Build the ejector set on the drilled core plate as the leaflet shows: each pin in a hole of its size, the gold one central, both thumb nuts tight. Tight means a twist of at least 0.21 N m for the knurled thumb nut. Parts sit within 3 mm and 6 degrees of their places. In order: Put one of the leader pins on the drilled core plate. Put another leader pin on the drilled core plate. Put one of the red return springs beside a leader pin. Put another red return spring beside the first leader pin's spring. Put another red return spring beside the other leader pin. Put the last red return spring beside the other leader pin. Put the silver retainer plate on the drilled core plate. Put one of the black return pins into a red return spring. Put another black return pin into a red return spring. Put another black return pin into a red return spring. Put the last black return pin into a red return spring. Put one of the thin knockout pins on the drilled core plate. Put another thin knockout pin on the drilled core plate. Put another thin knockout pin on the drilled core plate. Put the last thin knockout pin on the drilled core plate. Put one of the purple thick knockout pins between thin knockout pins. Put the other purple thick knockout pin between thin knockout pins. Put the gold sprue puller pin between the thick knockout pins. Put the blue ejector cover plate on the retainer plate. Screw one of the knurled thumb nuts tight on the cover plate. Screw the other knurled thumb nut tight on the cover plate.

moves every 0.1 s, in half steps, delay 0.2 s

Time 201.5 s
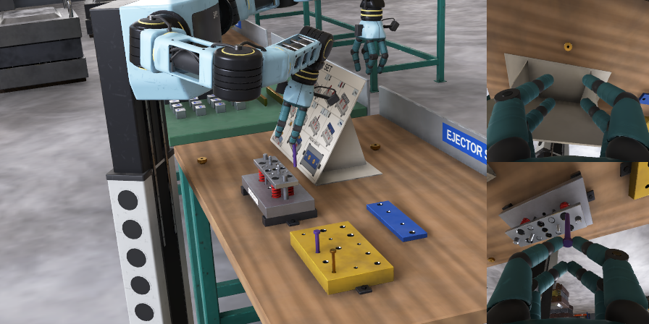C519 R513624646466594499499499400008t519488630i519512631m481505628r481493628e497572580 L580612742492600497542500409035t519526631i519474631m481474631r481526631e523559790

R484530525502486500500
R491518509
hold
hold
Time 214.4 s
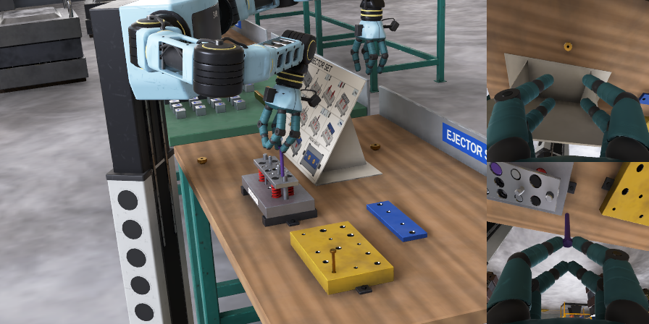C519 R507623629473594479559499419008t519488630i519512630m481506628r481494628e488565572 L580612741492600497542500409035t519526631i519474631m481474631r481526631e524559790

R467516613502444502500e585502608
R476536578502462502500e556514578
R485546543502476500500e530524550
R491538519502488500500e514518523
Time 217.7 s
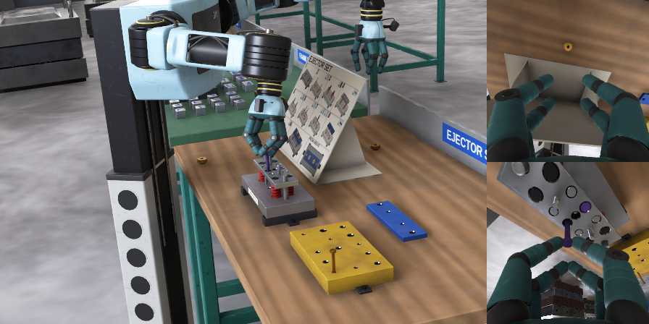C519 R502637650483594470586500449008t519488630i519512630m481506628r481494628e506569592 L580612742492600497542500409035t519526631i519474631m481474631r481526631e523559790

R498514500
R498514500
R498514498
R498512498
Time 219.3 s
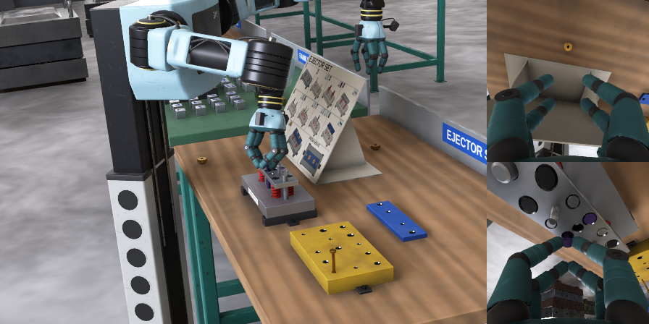C519 R502645650483594470586500449008t519488630i519512630m481506628r481494628e506572593 L580612742492600497542500409035t519526631i519474631m481474631r481526631e523559790

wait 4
Rt500504499i500492497m500496498r500504498
R496500498t500501500i500500499m500499500r500499500
Rt500498500i500502500m500502500r500498500
Rt500498500i500503500m500503500r500498500
Ri500501500
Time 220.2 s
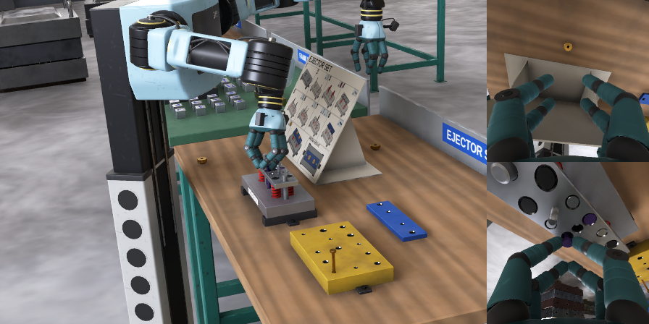C519 R501645650483594471586499449010t519487630i519513630m481506628r481493628e506572593 L580612742492600497542500409035t519526631i519474631m481474631r481526631e523559790

Rr500499500
Rt500499500i500501500m500505501r500495501
R498498498i500502500m500506502r500493502
R498486496500502500500t500498500m500507502r500493502
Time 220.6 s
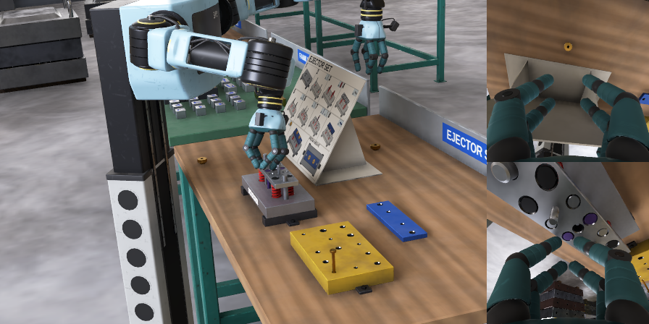C519 R501645650483594471586500449014t519485630i519515630m481509628r481491628e506572593 L580612742492600497542500409035t519526631i519474631m481474631r481526631e523559790

R498466494500504500500i500502501m500505502r500495502
R502448476500516500500r500497501
R510440445500530500500t500499501m500502501r500498501
R521446408500550500500
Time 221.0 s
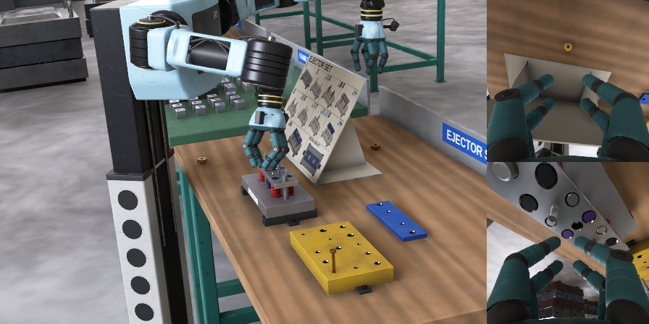C519 R501642650483594471585500448018t519483630i519517631m481516630r481484630e505570591 L580612742492600496542500409035t519526631i519474631m481474631r481526631e523559790

R526462376500566500500
R533478355498580500500
R534494345498590502500
R536502345498598502500
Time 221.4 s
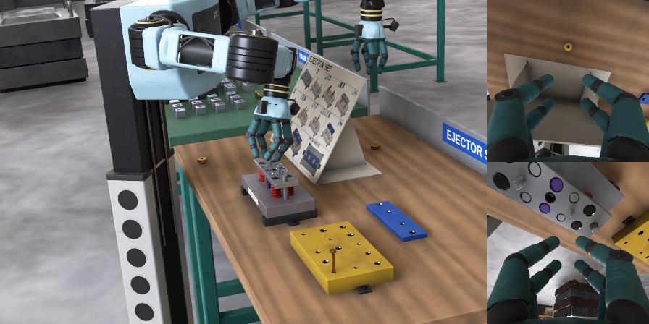C519 R505634636476594477567500426019t519482631i519518631m481517631r481483631e492565575 L580612742492600496542500409035t519526631i519474631m481474631r481526631e524559790

R536506345498602500500
R538506347498604500500
R540508346498604500500
R542508346498604500500
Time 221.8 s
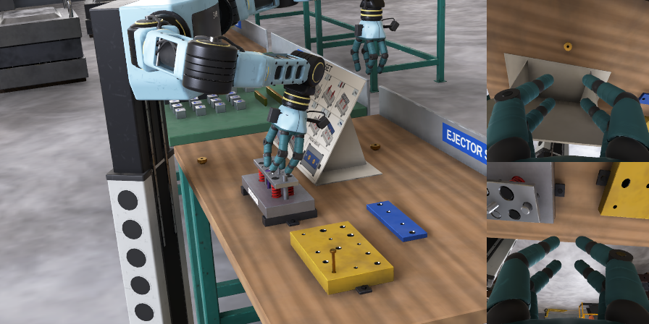C519 R511634611466594494519500402019t519482631i519518631m481517631r481483631e473565562 L580612741492600496542500409035t519526631i519474631m481474631r481526631e523559790

R544510344498604500500
R544510344498602500500e469496490
R546512342498598500500
R546518344498590498500
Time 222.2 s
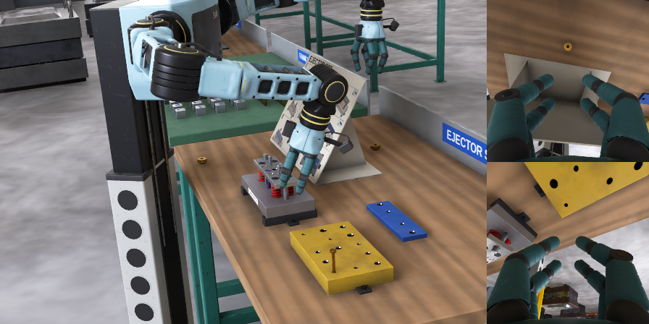C519 R519636584469594516455501411019t519482631i519518631m481517631r481483631e463566559 L580611741492600497542500409035t519526631i519474631m481474631r481526631e523559790

R544526348496580498500
R538536373496564498500
R527544410496546498500
R514540449496528498500
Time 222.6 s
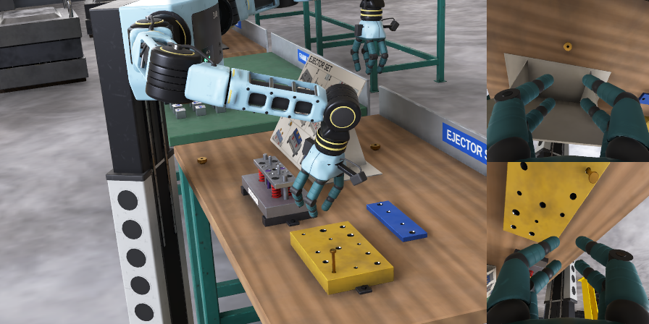C519 R526638562478593528422500437019t519482631i519518631m481517631r481483631e466567560 L580611741493600497542500409035t519526631i519474631m481474631r481526631e523559790

R504526478
hold
R498504498498500500500
hold
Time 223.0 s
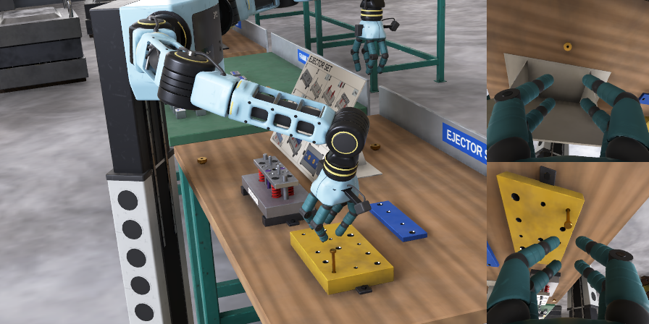C519 R529644553483594530413500451019t519482631i519518631m481517631r481483631e469569561 L580611741492600497542500409035t519526631i519474631m481474631r481526631e523559790

hold
hold
hold
hold
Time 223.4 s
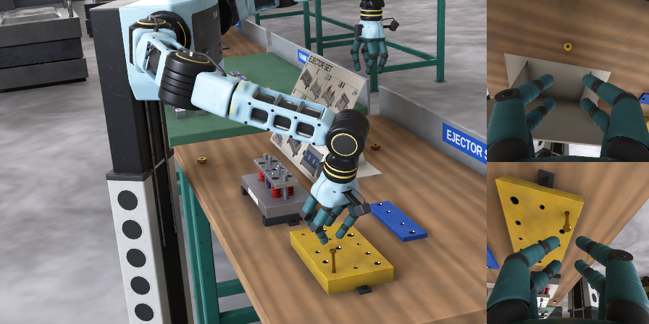C519 R529645553483594530413500451019t519482631i519518631m481517631r481483631e469570561 L580611741492600497542500409035t519526631i519474631m481474631r481526631e523559790

R498498504
hold
hold
hold
R498506502
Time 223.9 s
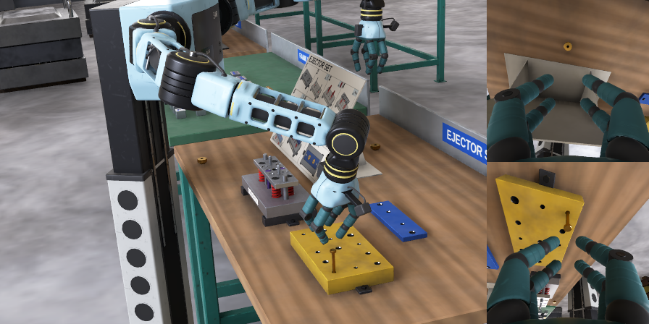C519 R529645553483594530413500451019t519482631i519518631m481517631r481483631e469570561 L580611741492600497542500409035t519526631i519474631m481474631r481526631e523559790

R498516502
R498528500
R498534500
R498532500
R498528500
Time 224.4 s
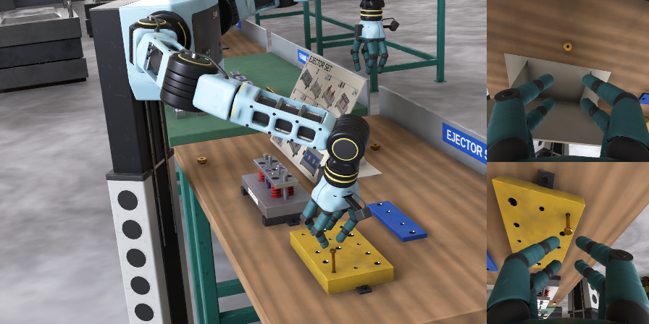C519 R529648553483594530413500451019t519482631i519518631m481517631r481483631e470571562 L580611741492600497542500409035t519526631i519474631m481474631r481526631e523559790

hold
hold
hold
Rt500506500i500494500m500495500r500505500
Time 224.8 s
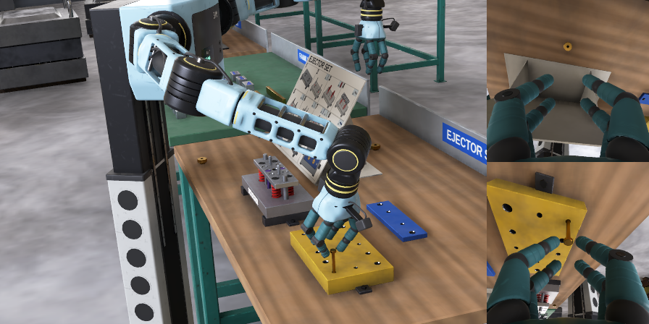C519 R529652553483594530413500451019t519482631i519518631m481517631r481483631e471573562 L580611741492600497542500409035t519526631i519474631m481474631r481526631e523559790

hold
Rt500503500i500497500m500497500r500503500
Rt500504498i500493498m500494498r500506498
Rt500508497i500489496m500489496r500511496
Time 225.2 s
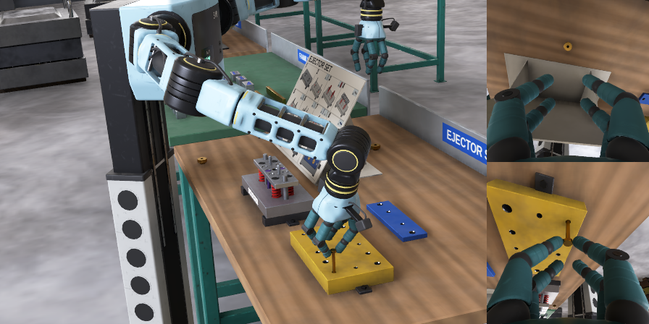C519 R529652553483594530413500451010t519487632i519513632m481513631r481487631e471573562 L580611741492600497542500409035t519526631i519474631m481474631r481526631e523559790

Rt500511495i500484492m500485493r500516493
Ri500484492m500487494
Rt500510496
Ri500484493
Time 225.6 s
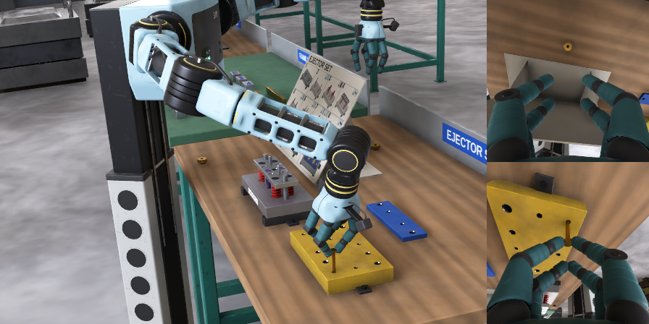C519 R529652553483594530413500451006t519489630i519511631m481506628r481494628e471573562 L580611741492600497542500409035t519526631i519474631m481474631r481526631e523559790

hold
hold
R498480502
R498458502
R495438508500496500500
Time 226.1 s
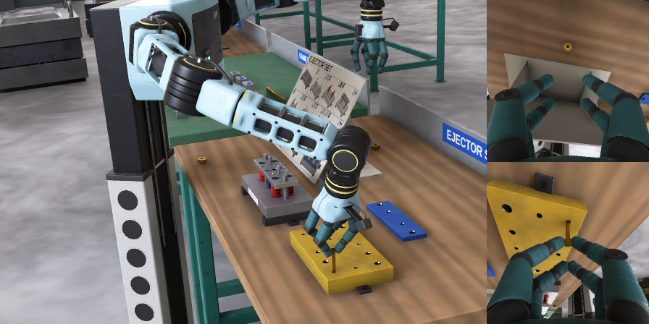C519 R529651553483594530413500451006t519489630i519511631m481506628r481494628e471572562 L580611741492600497542500409035t519526631i519474631m481474631r481526631e523559790

R492428523500488500500
R481426560500472500500
R472428599502456500500
R464436633502440500500
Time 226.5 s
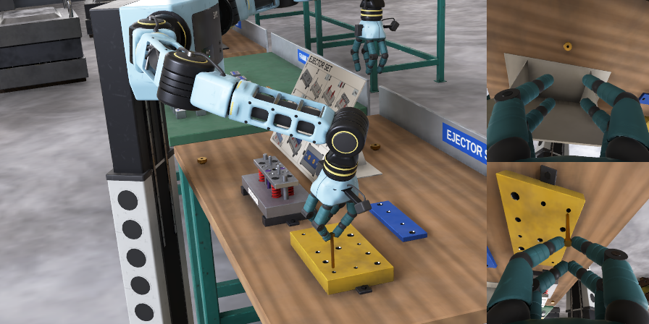C519 R528641556482594528416500446006t519489630i519511631m481506628r481494628e467568560 L580611741492600497542500409035t519526631i519474631m481474631r481526631e523559790

R457444650502428502500e488476495
R454452658502418502500
R454456658502412502500
R454458658502406502500
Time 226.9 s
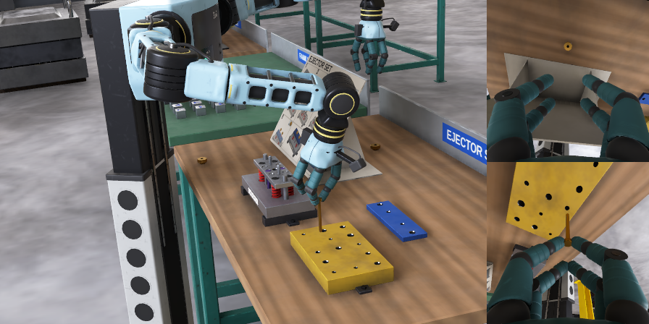C519 R521631582472594518446500416006t519489630i519511631m481506628r481494628e463564559 L580611741492600497542500409035t519526631i519474631m481474631r481526631e523559790

R456458658502404502500
R456460658502402502500e579482530 Le502502498
R458460658502402502500
R460460660502404502500
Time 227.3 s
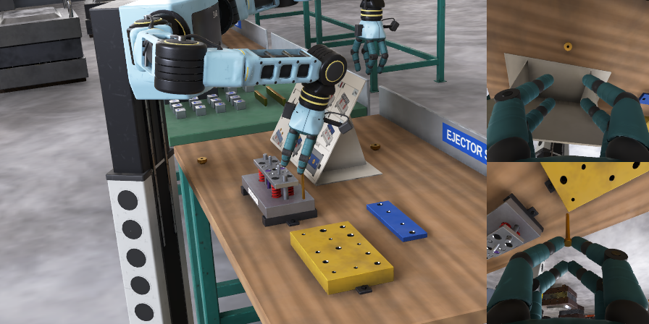C519 R516625604467594503490499400006t519489630i519511631m481506628r481494628e470562561 L580612741492600497542500409035t519526631i519474631m481474631r481526631e524559790

R460462660502406502500
R460470662502410502500
R460482660502416502500
R465508645502428502500e609500618
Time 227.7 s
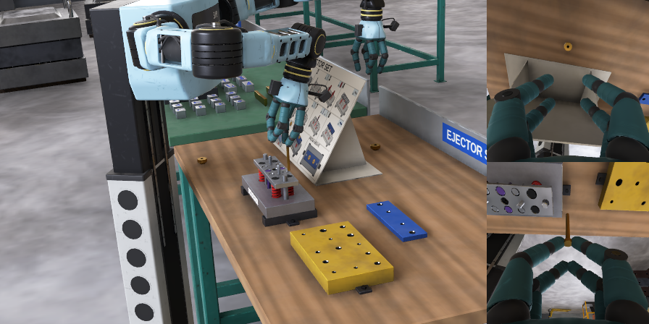C519 R510619629470594485542499409006t519489630i519511631m481506628r481494628e488559572 L580612741492600497542500409035t519526631i519474631m481474631r481526631e524559790

R469534623502442502500
R478556582502458502500
R485564545502472500500
R491548519
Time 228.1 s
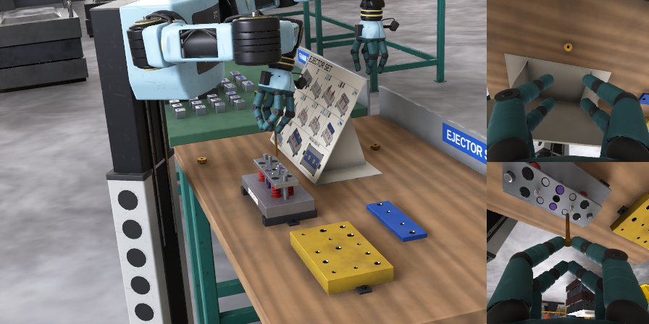C519 R506622650476594474571499430006t519489630i519511631m481506628r481494628e504560589 L580612742492600497542500409035t519526631i519474631m481474631r481526631e523559790

R494528506
R496510502502498500500
hold
R498500500
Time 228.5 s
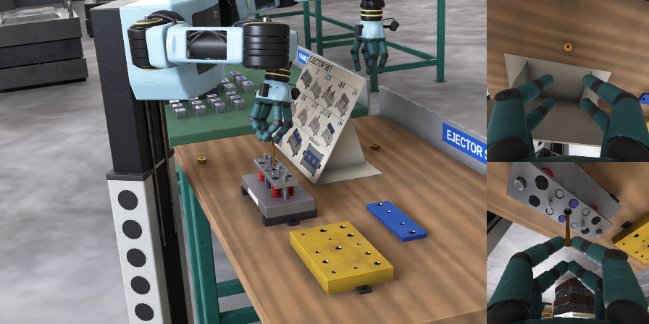C519 R505629652478594473576499435006t519489630i519511631m481506628r481494628e506563593 L580612741492600497542500409035t519526631i519474631m481474631r481526631e524559790

R498498498502500500500
hold
hold
hold
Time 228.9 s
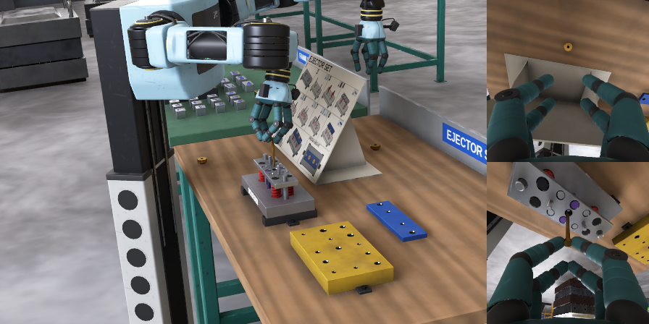C519 R505628652478594474576500435006t519489630i519511631m481506628r481494628e506563592 L580612742492600496542500409035t519526631i519474631m481474631r481526631e523559790

hold
hold
R498500498
hold
R498500496
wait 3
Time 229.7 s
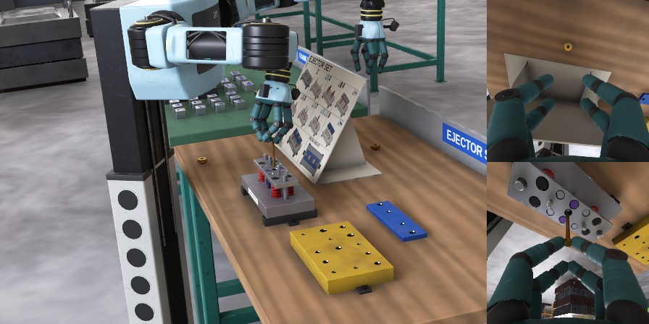C519 R505629652478594474576500435006t519489630i519511631m481506628r481494628e506563592 L580612742492600497542500409035t519526631i519474631m481474631r481526631e523559790

hold
R498504498500500498500
R498508498
R496512498
R496514498500500498500
R498512498
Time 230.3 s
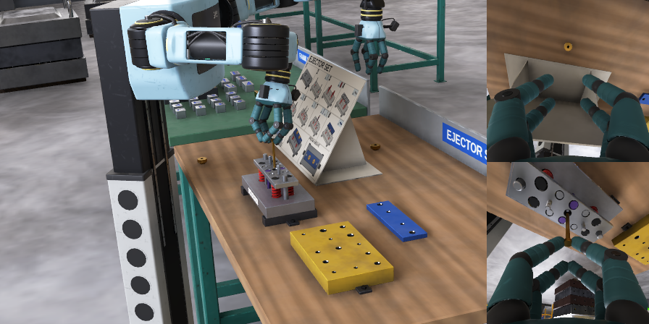C519 R505630652478594474576500435006t519489630i519511631m481506628r481494628e506563592 L580612742492600497542500409035t519526631i519474631m481474631r481526631e523559790

R498510498
R498506498
R498506498
R498508500
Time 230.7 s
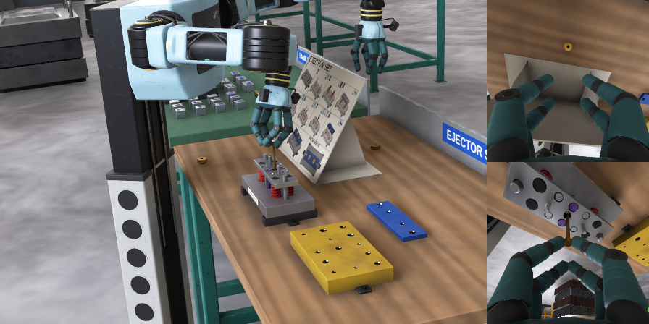C519 R505632652479594474576499435006t519489630i519511631m481506628r481494628e506564592 L580612742492600497542500409035t519526631i519474631m481474631r481526631e523559790

R496510500
R496512500
R498514498
R498514498
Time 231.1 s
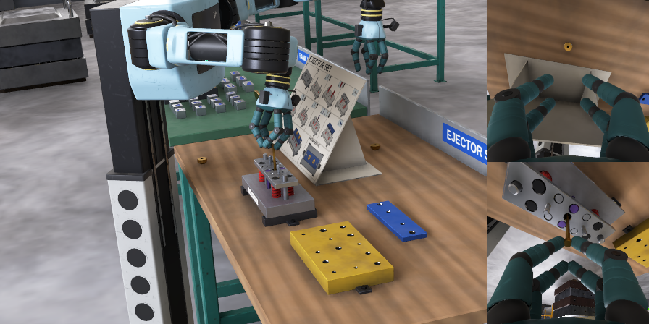C519 R505633652479594474576499435006t519489630i519511631m481506628r481494628e506565592 L580612742492600497542500409035t519526631i519474631m481474631r481526631e523559790

R498514498
R496514498
R496514498
R498514498
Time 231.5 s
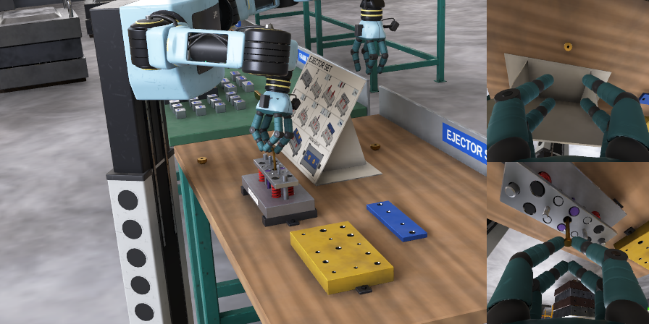C519 R505636652479594474576499435006t519489630i519511631m481506628r481494628e506566593 L580612742492600497542500409035t519526631i519474631m481474631r481526631e523559790

R498512498
R498512500
R498512500
R498514500
